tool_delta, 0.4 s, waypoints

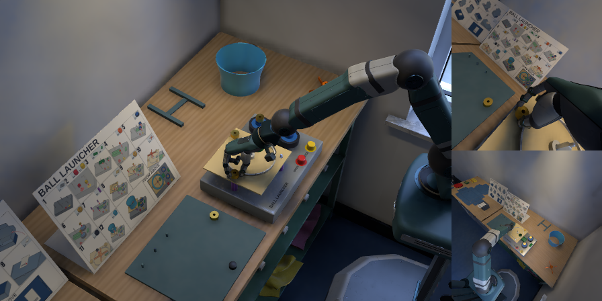R 33 1277 1085, -10 98 -17, -94 -4 34, 6, tips 8 30 126, 29 58 125, 7 44 69. Base. Camera 2249, 0 74 68, 100 0 0

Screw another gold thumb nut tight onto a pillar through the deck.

R499501501500500500495t511516494i491487494m500500499 B500500500
